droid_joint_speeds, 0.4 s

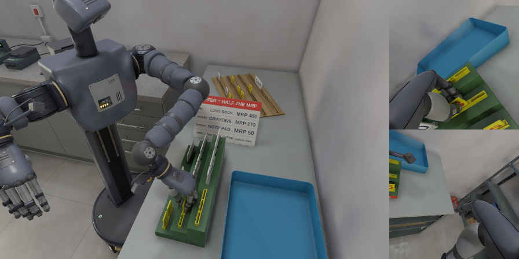R joints 116 94 -80 137 85 -93 52, 369 -360 1155, 0 0 -100, 98 -17 0, 96, tips 15 -12 123, 21 106 124, 4 106 125, -13 107 122, -28 104 102. L joints 88 -2 -98 79 52 -95 110, 577 -65 968, 6 2 -100, -88 -46 -6, 2, tips 15 -37 125, 24 -54 126, 6 -54 125, -11 -43 56, -22 -42 51. Torso joints 711. Base. Camera 884 -344 1641, -51 55 -66, 74 67 -1

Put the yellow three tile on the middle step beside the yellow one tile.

[0.00, 0.00, 0.00, 0.00, 0.00, 0.00, 0.00, 0.00, 0.000, 0.000, 0.000, 0.000, 0.000, 0.000, 0.000, 0.000, 0.000, 0.000, 0.000, 0.000, 0.000, 0.000, 0.000, 0.00, 0.00, 0.00, 0.00, 0.00, 0.00, 0.00, 0.85, 0.000, 0.014, 0.001, 0.000, -0.019, 0.000, 0.000, -0.017, 0.001, 0.003, 0.008, 0.007, 0.001, 0.004, 0.007, 0.000, 0.000, 0.000, 0.000]
